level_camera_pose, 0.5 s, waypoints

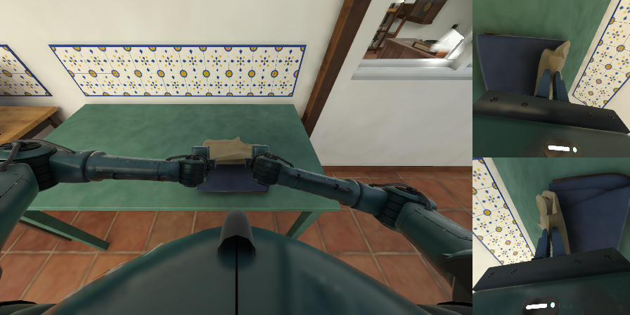R 73 453 401, -1 65 76, -2 76 -65, 6. L -111 455 397, -1 65 76, 0 -76 65, 8. Base. Head 0 48. Camera 1382, 0 74 67, 100 0 0
R518613350499565576498576435006 L472614349499565576500424565008 B500500500 E500500

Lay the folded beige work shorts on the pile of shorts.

R518623342499551586499586449005 L472623340500552586501414552006
